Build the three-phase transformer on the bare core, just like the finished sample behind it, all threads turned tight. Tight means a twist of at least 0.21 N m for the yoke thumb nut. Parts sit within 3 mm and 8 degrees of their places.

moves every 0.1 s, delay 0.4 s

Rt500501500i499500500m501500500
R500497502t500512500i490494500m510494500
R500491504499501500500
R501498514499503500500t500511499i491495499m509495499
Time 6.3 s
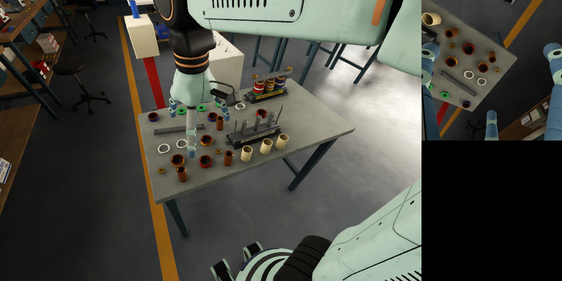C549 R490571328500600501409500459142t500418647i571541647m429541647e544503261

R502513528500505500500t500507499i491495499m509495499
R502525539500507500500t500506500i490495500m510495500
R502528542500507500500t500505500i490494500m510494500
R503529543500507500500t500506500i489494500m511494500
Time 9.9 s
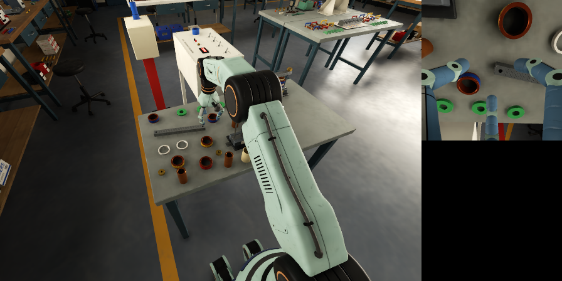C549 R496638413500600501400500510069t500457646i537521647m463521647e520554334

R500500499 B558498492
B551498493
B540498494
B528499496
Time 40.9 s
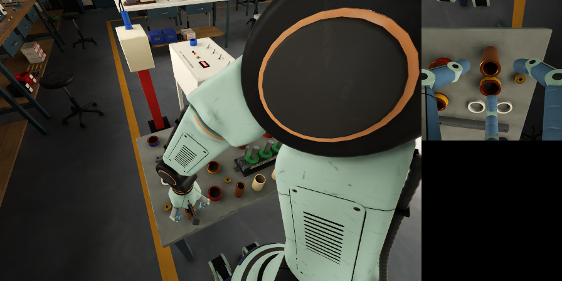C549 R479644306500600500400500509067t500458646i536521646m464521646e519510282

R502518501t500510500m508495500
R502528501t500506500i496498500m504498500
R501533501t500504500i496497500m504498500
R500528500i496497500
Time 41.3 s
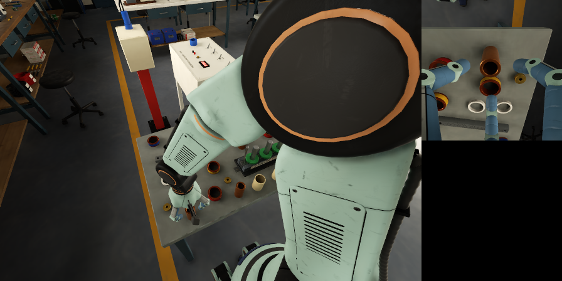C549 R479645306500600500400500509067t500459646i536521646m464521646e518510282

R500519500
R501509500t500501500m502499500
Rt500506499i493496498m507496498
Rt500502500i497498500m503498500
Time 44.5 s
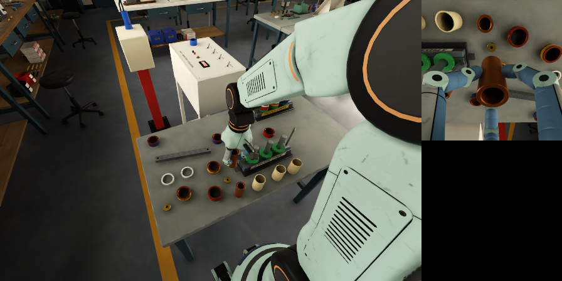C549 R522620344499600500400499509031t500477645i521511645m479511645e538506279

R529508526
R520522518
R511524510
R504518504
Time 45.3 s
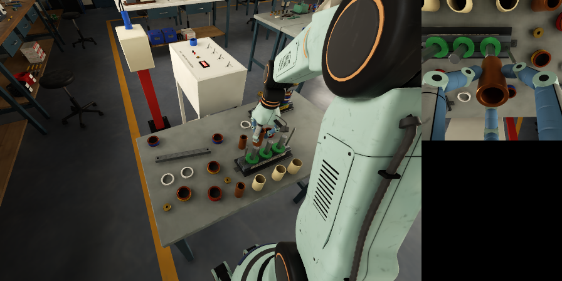C549 R546623366500600500400500509031t500477645i521511645m479511645e542512296

R500506500
R500512500
R500515500
R500516500
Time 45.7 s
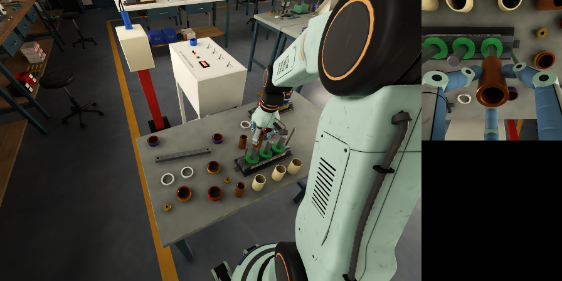C549 R546624366500600500400500509031t500477645i521511645m479511645e542512296

R500523500
R500530500
R500531500
R500529500
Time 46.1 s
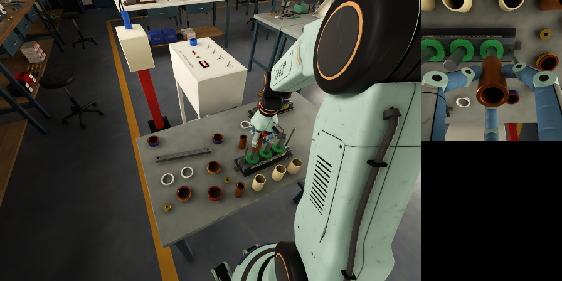C549 R546631366500600500400500509031t500477645i521511645m479511645e542514300

R500520500
R500513499
R500506499
hold
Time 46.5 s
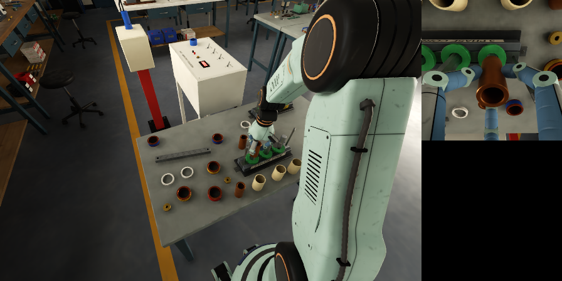C549 R546644366500600500400500509031t500477645i521511645m479511645e542518307

hold
R500500500t500505498i489495495m510495495
R500499500t500502500i496498499m503498499
R500492500t500499500i501501500m499501500
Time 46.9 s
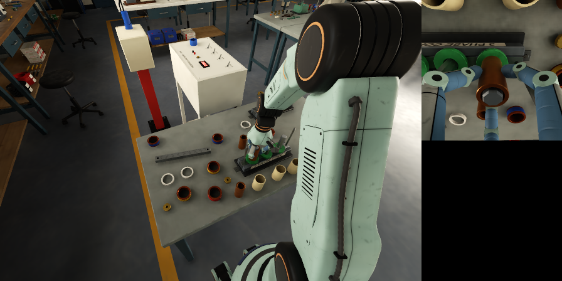C549 R546648366500600500400500509031t500477645i521511645m480511645e542520310

R500482500t500497500i503502500m498502500
R499467499t500496500i503502500m497502500
R497457495t500497500
R492456485t500498500i502501500m497502500
R487462474t500497501i502502501m497502501
R481475463t500497501i502502501
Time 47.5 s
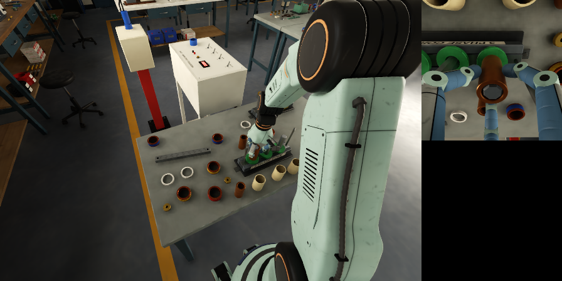C549 R546642366500600500400500509035t500475645i523512645m478512645e542517305

R478491456t500497501i502502501m498502501
R476501453
R477507453
R479516458
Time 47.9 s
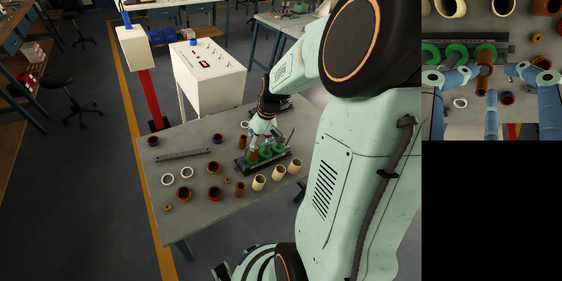C549 R542625358500600501400500509042t500471646i525514646m474514646e540508287

R483525465t500499500
R489533477499501500500
R494537487
R497531495
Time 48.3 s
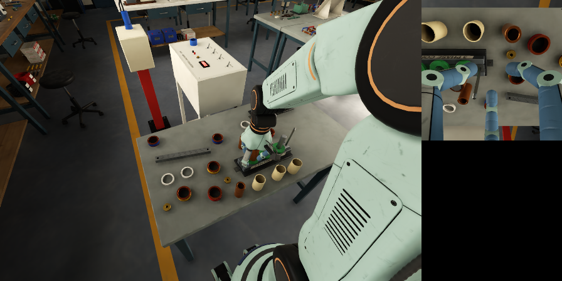C549 R533625340500600501400500509046t500469646i527515647m473516646e539505276

R499520499
R500510499
hold
R500500500
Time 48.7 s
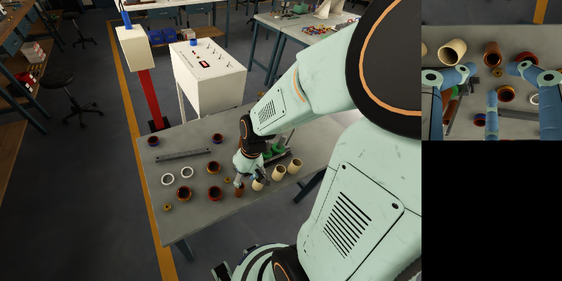C549 R527640328500600500401500510047t500468646i527515647m473516646e536507282

hold
hold
hold
R501509500
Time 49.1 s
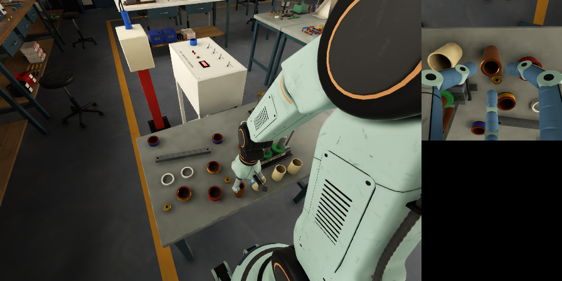C549 R527644328500600500401500510047t500468646i527515647m473516646e536508285

R501518500
R501527501
R500532500500499500500
R500529499
R500519500
R500509500
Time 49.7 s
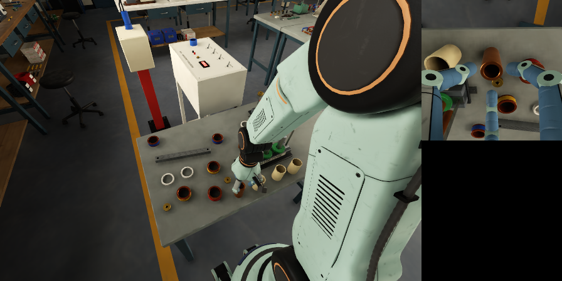C549 R527649328500600500401500510047t500468646i527515647m473516646e534511292

hold
hold
Rt500505500i495497500m505497500
Rt500511500i490494500m510494500
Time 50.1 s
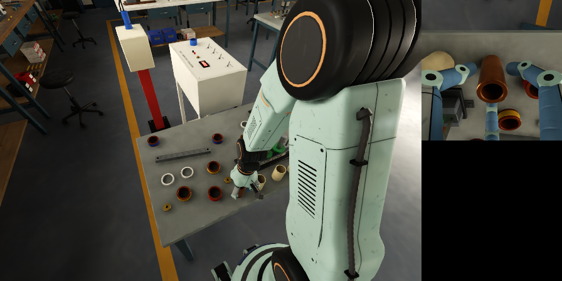C549 R527660328500600500400500509047t500468646i527515647m473516646e532516302

Rt500511500i490494500m510494500
Rt500506500i496498500m504498500
Rt500502498i495497497m505497497
Rt500507496i488494494m511494494
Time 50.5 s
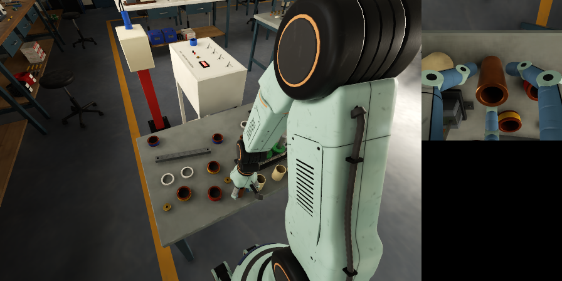C549 R527660328500600500400500509038t500473646i523513647m476514647e532516302

R500499500t500511494i483491491m516491491
R500492500i484492492
R501483500
R502471502
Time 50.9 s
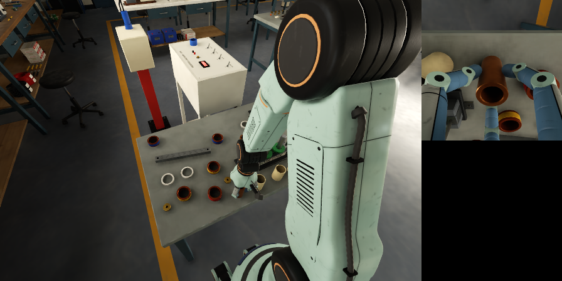C549 R527660328500600500400500509032t500476647i521512647m479512647e532516302

R503460505
R507456510i485492492
R513457517
R519463525
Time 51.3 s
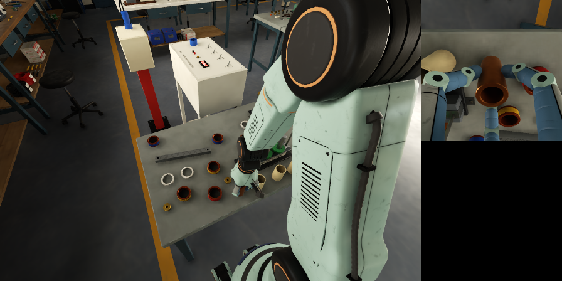C549 R528653329500600500400500509030t500477646i520511646m480512646e534512294

R523469531
R527477535
R530483538
R530487539
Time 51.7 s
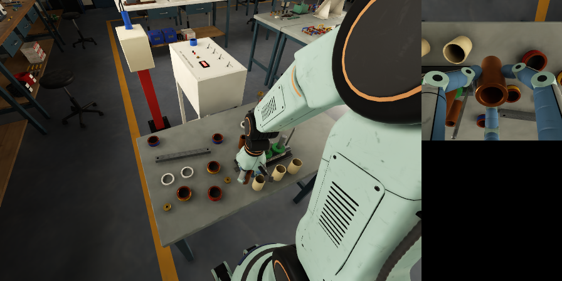C549 R532637334500600500400500509030t500477646i520511646m480511646e537507283

R529489539
R530489539
R530489538501500500500
R528490536
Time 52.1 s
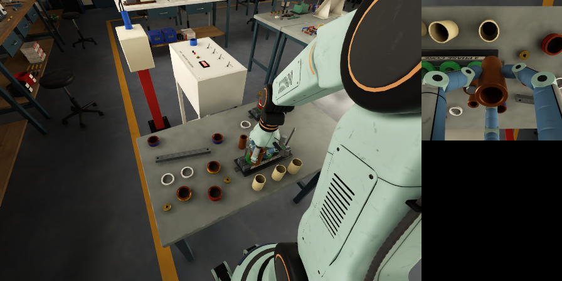C549 R544627349500600499400500509030t500477646i520511646m480511646e540507284

R525494531
R516503520
R507509509
R501507502
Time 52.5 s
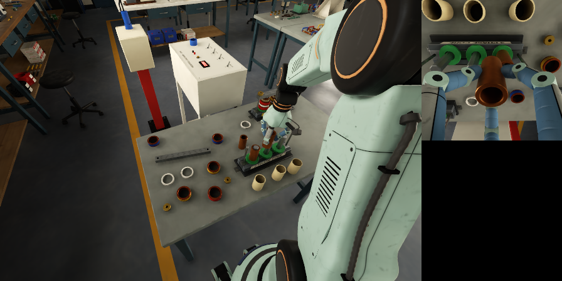C549 R557622366500600500400500509030t500477646i520511646m480511646e544511295

hold
R499500499
hold
hold
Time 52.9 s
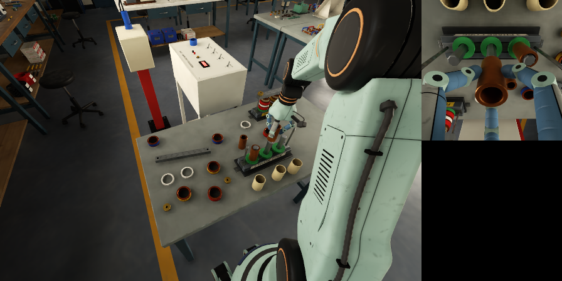C549 R563624374500600500400500509030t500476646i520511646m480511646e548515303

hold
R500505500
R501512500
R500516500
R500517500
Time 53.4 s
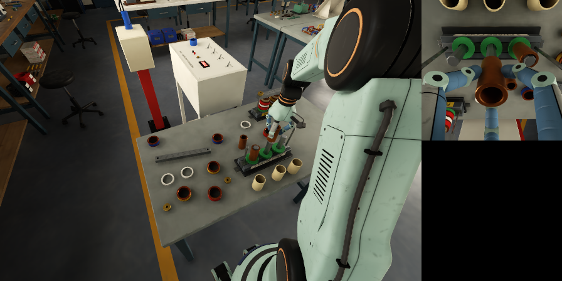C549 R563624373500600500400500509030t500476646i520511646m480511646e548515303

R500523500
R500529500
R500531500
R500528500
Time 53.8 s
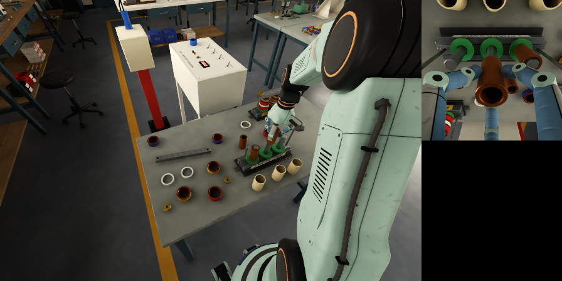C549 R563629373500600500400500510030t500476646i520511646m480511646e548517305

R500521499
R500513499
R500506500
R500501500
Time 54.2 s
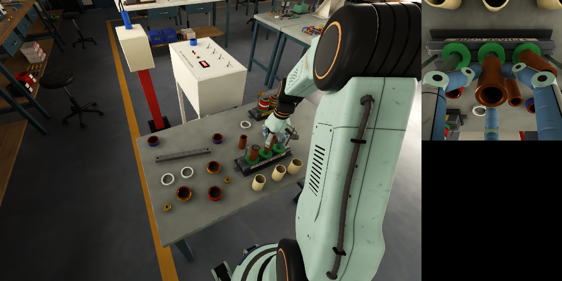C549 R563642374500600500400500509030t500477646i520511646m480511646e549522313

hold
hold
R500500500t500508497i488494495m511494495
R500499500t500503499i496498499m504498499
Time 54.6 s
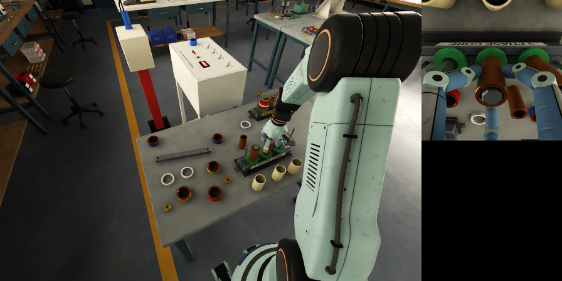C549 R563648374500600500400500509030t500477646i520511646m480511646e550524315

R500492500t500499500i501501500m499501500
R500483500t500497500i503502500m497501500
R499469501t500495500i504502500m496502500
R495462504t500493500i506503500m494503500
R481471514500498500500t500495500i504503500
R467488523499496500500m497502500
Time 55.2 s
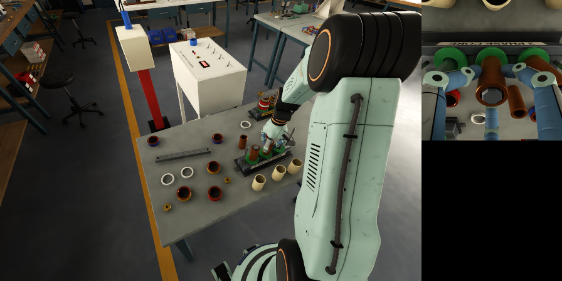C549 R563645374500600500400500509034t500475646i522512647m479512646e549522313

R460504529499496500500t500499501i501501500
R460513529500496500500
R464519526500496500500
R471521520
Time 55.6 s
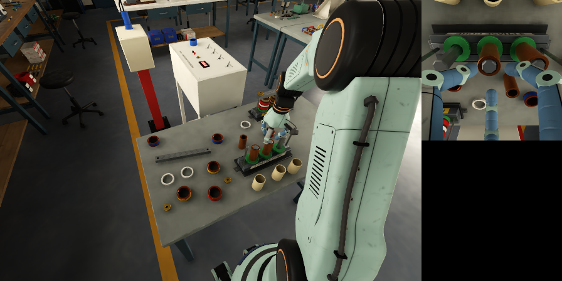C549 R557633378500600500400500507046t500469646i527515646m473515646e545520311

R482521512501499501500
R494516504501499501500
R500510500
hold
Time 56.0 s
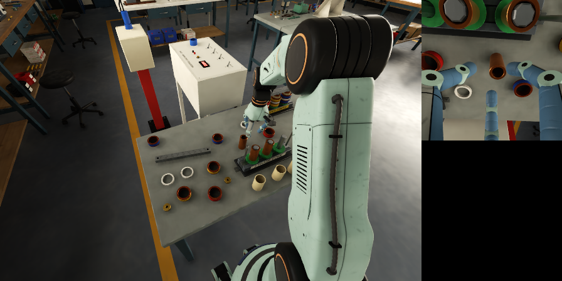C549 R541638390501600499400501502047t500468647i527516646m473516646e540529320

hold
hold
R500508501
R500517502
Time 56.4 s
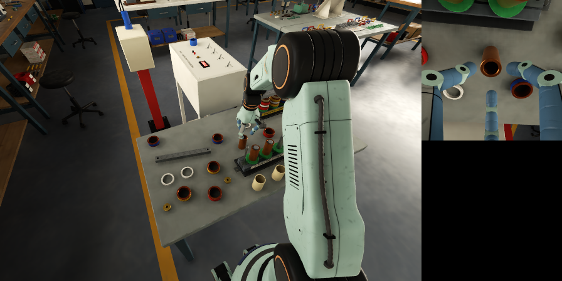C549 R538644392500600500400500501047t500468647i527516646m473516646e539531323

R500527501
R500532500
R500527500
R500518500
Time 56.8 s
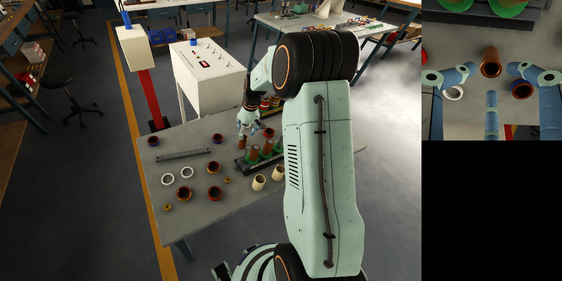C549 R538647392500600500400500501047t500468647i527516646m473516646e539533324

R500509500
hold
hold
hold
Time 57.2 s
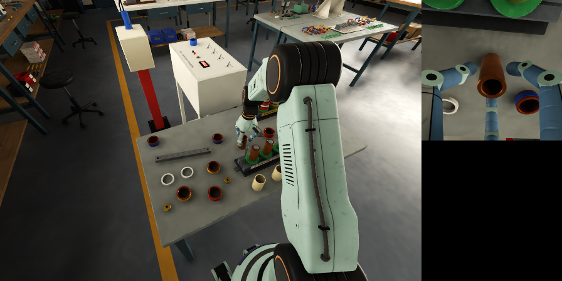C549 R538658392500600500400500501047t500468647i527516646m473516646e539539329

Rt500512500i490494500m510494500
hold
Rt500513500i490494500m510494500
Rt500503498i497498498m502499498
Rt500507496i491495495m508495495
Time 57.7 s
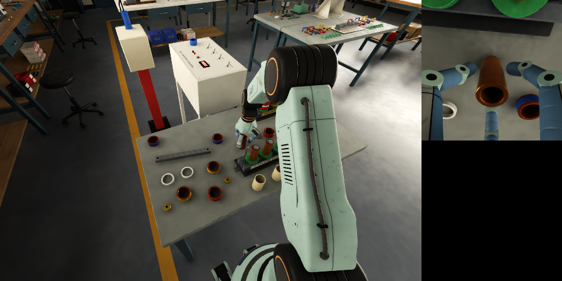C549 R538660392500600500400500501047t500468647i527515646m473516646e539539329

Rt500512493i485491491m514492492
R500495500t500513494i484491492m515491492
R500485500
R501471500
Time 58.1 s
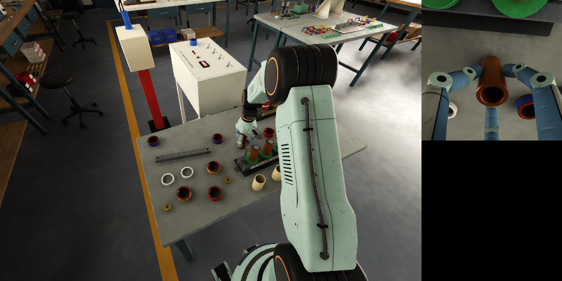C549 R538660392500600500400500501032t500476648i521512647m479512647e539539329

R504457499
R511450497m514492493
R521450495500501500500
R532456493500502500500
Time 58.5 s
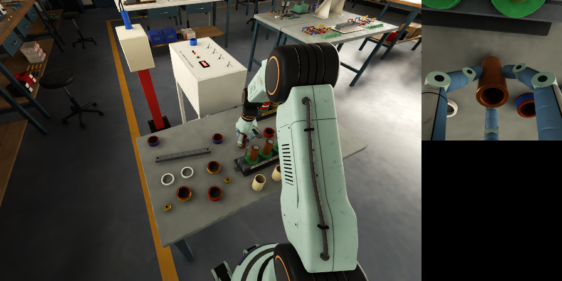C549 R538656392500600500400500501030t500477646i520512646m480512646e539536326

R542465490500503500500
R548473488500503500500
R551479487500503500500
R551483487499503500500t500511495i486490492
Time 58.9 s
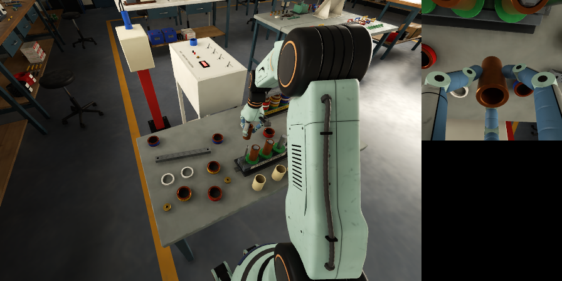C549 R545635390500600500400500502030t500477646i520512646m480512646e543526317

R549485488500503499500
R539492490500502499500
R523504493
R509509498
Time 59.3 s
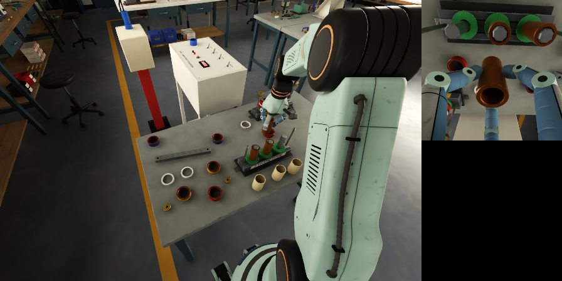C549 R566624385499600501400499507030t500477646i520512646m480512646e551521311

R502506500500501499500
R500501500
hold
hold
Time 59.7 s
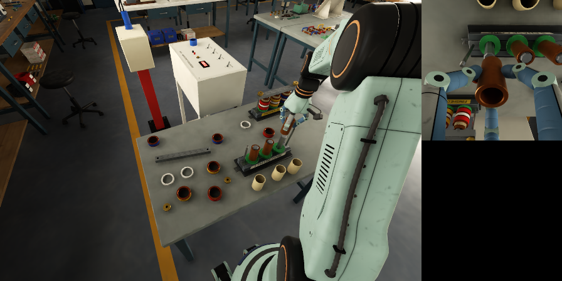C549 R580623381500600500400500509030t500477646i520511646m480511645e555521310

R500505500
R500512500499500500500
R500515500
R500517500
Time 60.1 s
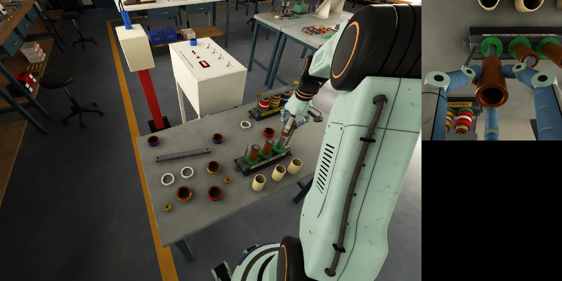C549 R580624381500600501400500510030t500477646i520511646m480511645e555521310

R500524500
R500529500
R500531500
R500529500
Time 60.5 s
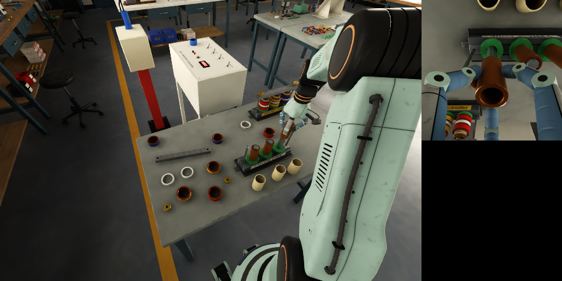C549 R580629381500600500400500510030t500477646i520511646m480511645e556523313

R500521500
R500513499
R500505499
R500501500
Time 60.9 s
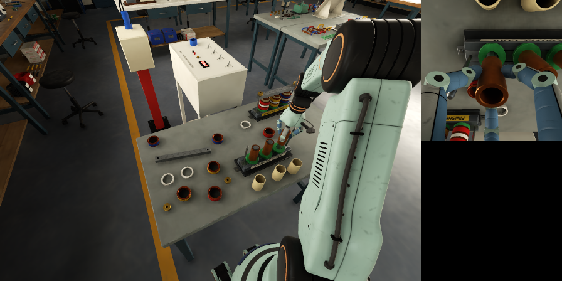C549 R580642381500600499400500510030t500477646i520511646m480511645e557528318

hold
hold
R500500500t500509496i489493495m510494495
R500499500t500503499i496498499m504498499
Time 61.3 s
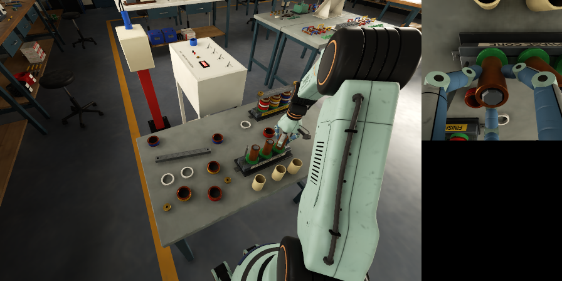C549 R580647381500600500400500510030t500477646i520511646m480511645e558530320

R500492500t500499500i501501500m499501500
R500482500t500497500i503502500m497502500
R501469498t500495500i504502500m496502500
R503462494t500489500i509505500m491505500
R510470481500500501500t500491500
R518484466i505503500
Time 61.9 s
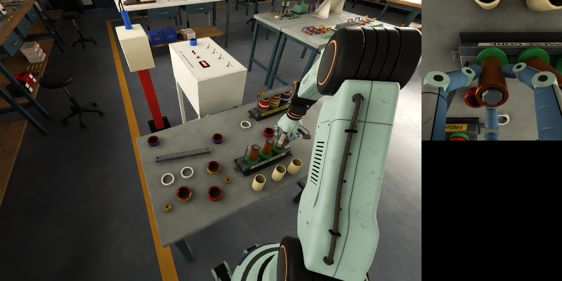C549 R580646381500600500400500510033t500476646i521512646m479512646e558529319

R523499459
R523510458
R518520465
R513526475
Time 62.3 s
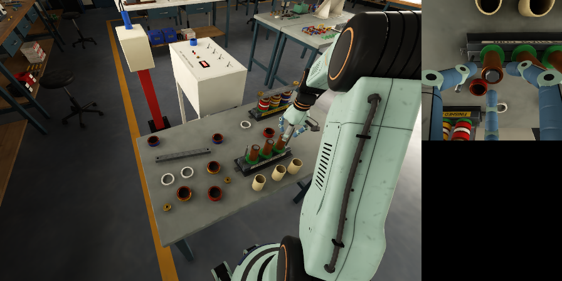C549 R583632375500600500400500510052t500466646i530517646m471517646e557520308

R507525487
R502518496
R500510499
hold
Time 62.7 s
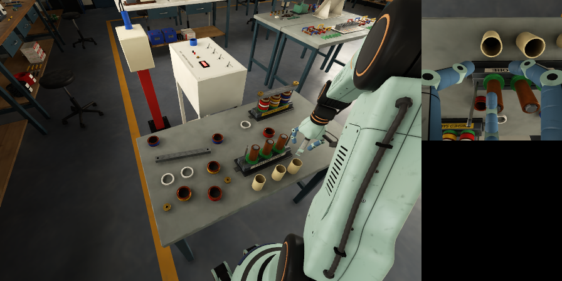C549 R592638359499600500400499510054t500465646i530517646m469517646e561518305

hold
hold
R499509500500500499500
R499519500
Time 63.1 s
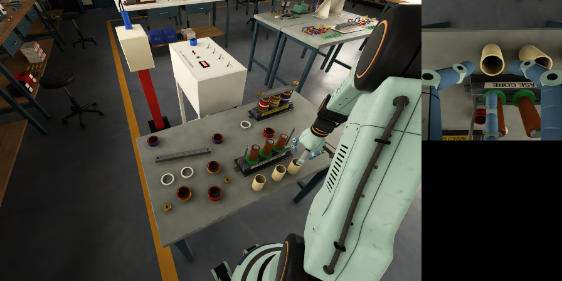C549 R593645357499600500400499510054t500465646i530517646m469517646e562520307

R499529500
R500536500
R500531500
R500521500
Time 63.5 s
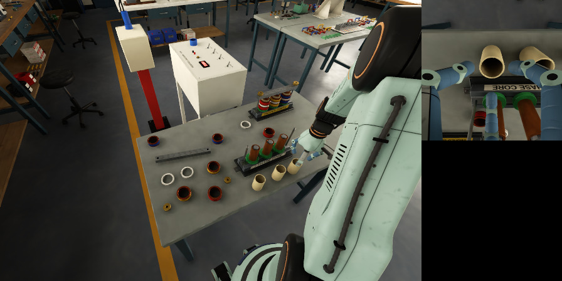C549 R593647357500600500400500510054t500465646i530517646m469517646e562520308

R500510499
hold
R500500500
hold
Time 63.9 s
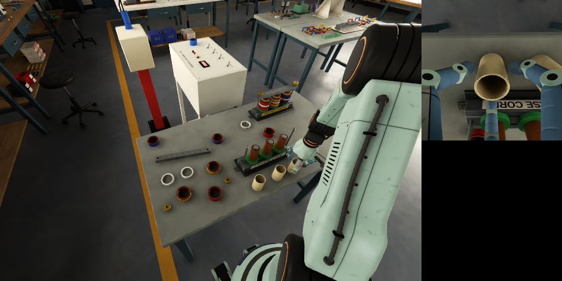C549 R593661357500600500400500510054t500465646i530517646m469517646e566528316

Rt500505500i495498500m504498500
Rt500511500i490494500m509495500
Rt500511500i490494500m509495500
Rt500510500i491495500m509495500
Rt500502499i497498499m502499499
